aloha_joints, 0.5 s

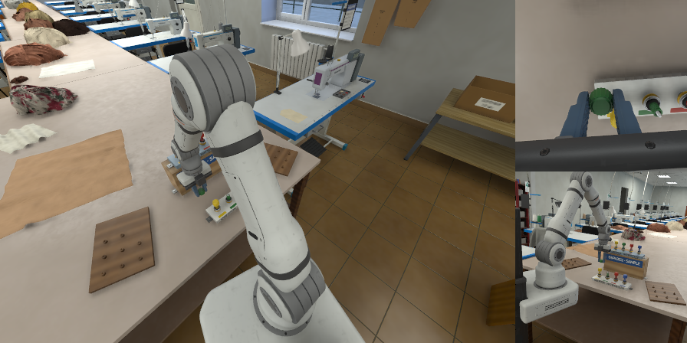R joints -12 26 116 0 38 -5, 513 99 121, 0 0 -100, 30 -95 0, 26. Torso joints 488. Base. Camera -5 113 730, 61 -32 -73, -46 -89 0
[-0.213, 0.446, 2.031, 0.005, 0.668, -0.095, 0.24, 0.488, 0.000, 0.000, 0.000]

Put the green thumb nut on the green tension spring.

[-0.025, 0.416, 2.159, -0.006, 0.573, -0.274, 0.12, 0.488, 0.000, 0.000, 0.000]
